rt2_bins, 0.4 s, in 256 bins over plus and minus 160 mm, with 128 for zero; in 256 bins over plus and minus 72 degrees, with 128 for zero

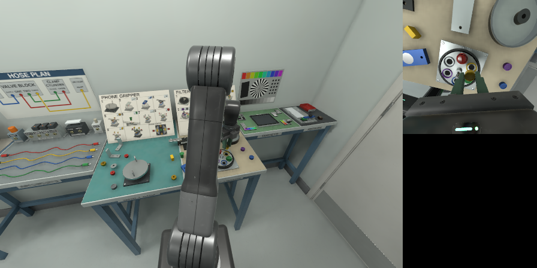R 519 -194 89, 0 1 -100, 48 -88 -1, 24. Base. Camera -82 -8 648, 79 -6 -62, -8 -100 0

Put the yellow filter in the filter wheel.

0 128 126 113 128 128 128 254 128 128 128
